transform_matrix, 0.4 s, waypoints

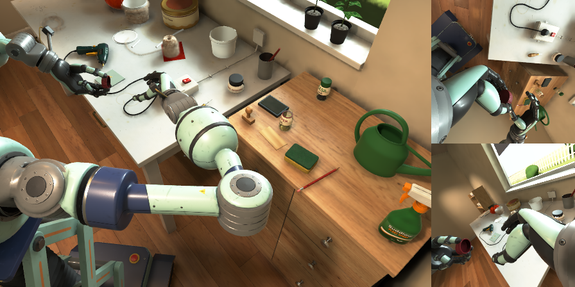R 482 -255 1072, 20 87 -45, 98 -21 4, 62, tips 15 8 124, 21 86 126, 4 85 126, -12 86 122. L 473 -148 1099, 0 -100 -9, -1 -9 100, 30, tips 15 -24 124, 24 -69 125, 6 -69 126, -10 -43 55. Camera -203 -570 1708, 61 9 -78, 12 -99 -3
right matrix: 0.056 0.977 0.205 0.482 0.449 -0.208 0.869 -0.255 0.892 0.043 -0.450 1.072; gripper: 0.062; thumb: 0.015 0.008 0.124; index: 0.021 0.086 0.126; middle: 0.004 0.085 0.126; ring: -0.012 0.086 0.122
left matrix: 1.000 -0.011 0.001 0.473 0.000 -0.086 -0.996 -0.148 0.011 0.996 -0.086 1.099; gripper: 0.030; thumb: 0.015 -0.024 0.124; index: 0.024 -0.069 0.125; middle: 0.006 -0.069 0.126; ring: -0.010 -0.043 0.055

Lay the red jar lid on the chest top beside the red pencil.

right matrix: -0.006 1.000 0.009 0.474 0.450 -0.005 0.893 -0.208 0.893 0.010 -0.450 1.084; gripper: 0.063
left gripper: 0.014; thumb: 0.016 -0.039 0.120; index: 0.022 -0.061 0.123; middle: 0.006 -0.061 0.123; ring: -0.010 -0.043 0.056
